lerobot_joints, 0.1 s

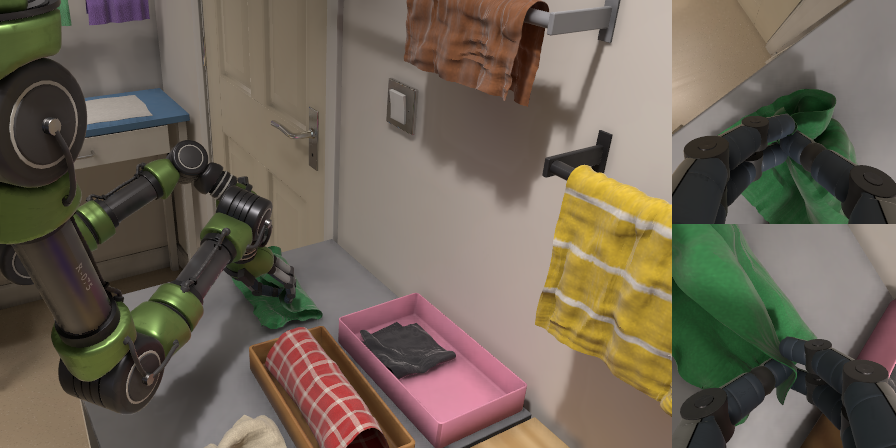R joints -36 8 99 16 -91 67, 516 76 65, 61 0 -79, 65 -58 50, 0, tips 0 -1 144, 12 5 147, -12 4 147. L joints 15 -3 110 39 -68 118, 543 269 65, 31 0 -95, 73 -64 24, 0, tips 0 6 144, 12 -1 146, -12 -4 146. Torso joints 636. Base. Camera 46 -898 796, 45 76 -47, 86 -50 2
{"right_j1.pos": -36.4, "right_j2.pos": 8.0, "right_j3.pos": 99.3, "right_j4.pos": 15.7, "right_j5.pos": -91.3, "right_j6.pos": 66.5, "right_grip.pos": 0, "right_thumb_x.pos": 0.0, "right_thumb_y.pos": -1.0, "right_thumb_z.pos": 144.4, "right_index_x.pos": 11.5, "right_index_y.pos": 5.5, "right_index_z.pos": 147.3, "right_middle_x.pos": -11.5, "right_middle_y.pos": 4.5, "right_middle_z.pos": 146.6, "left_j1.pos": 15.3, "left_j2.pos": -3.4, "left_j3.pos": 109.8, "left_j4.pos": 39.4, "left_j5.pos": -67.5, "left_j6.pos": 117.8, "left_grip.pos": 0, "left_thumb_x.pos": 0.0, "left_thumb_y.pos": 5.9, "left_thumb_z.pos": 144.5, "left_index_x.pos": 11.5, "left_index_y.pos": -1.4, "left_index_z.pos": 145.7, "left_middle_x.pos": -11.5, "left_middle_y.pos": -3.9, "left_middle_z.pos": 146.1, "t1.pos": 636.4, "forward.pos": 0.0, "left.pos": 0.0, "turn_left.pos": 0.0}

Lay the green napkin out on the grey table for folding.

{"right_j1.pos": -37.6, "right_j2.pos": 6.0, "right_j3.pos": 99.4, "right_j4.pos": 15.4, "right_j5.pos": -89.2, "right_j6.pos": 67.1, "right_grip.pos": 0, "right_thumb_x.pos": 0.0, "right_thumb_y.pos": 23.5, "right_thumb_z.pos": 128.5, "right_index_x.pos": 11.5, "right_index_y.pos": -16.8, "right_index_z.pos": 135.8, "right_middle_x.pos": -11.5, "right_middle_y.pos": -16.3, "right_middle_z.pos": 135.3, "left_j1.pos": 15.9, "left_j2.pos": -5.7, "left_j3.pos": 109.4, "left_j4.pos": 41.0, "left_j5.pos": -65.1, "left_j6.pos": 114.8, "left_grip.pos": 0, "left_thumb_x.pos": 0.0, "left_thumb_y.pos": -18.6, "left_thumb_z.pos": 129.0, "left_index_x.pos": 11.5, "left_index_y.pos": 16.6, "left_index_z.pos": 134.8, "left_middle_x.pos": -11.5, "left_middle_y.pos": 15.2, "left_middle_z.pos": 136.1, "t1.pos": 636.4, "forward.pos": 0.1, "left.pos": 0.0, "turn_left.pos": 0.0}
